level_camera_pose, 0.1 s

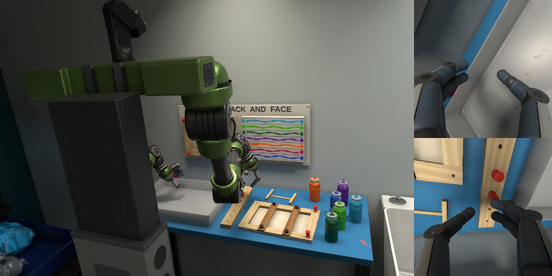R 132 710 1415, -10 98 16, -97 -13 20, 25, tips 0 -22 145, 12 20 147, -12 20 146. L -208 718 1555, 52 64 56, 14 59 -80, 46, tips 0 32 145, 12 -31 147, -12 -31 147. Base. Camera 805, -3 30 95, 100 10 0
R533677604490598516403487520025t500500500i500500500m500500500 L448680639552564556514559420046t500500500i500500500m500500500 B500500500

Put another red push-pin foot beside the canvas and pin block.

R526680608488598518402486512025 Li500500499m500500499
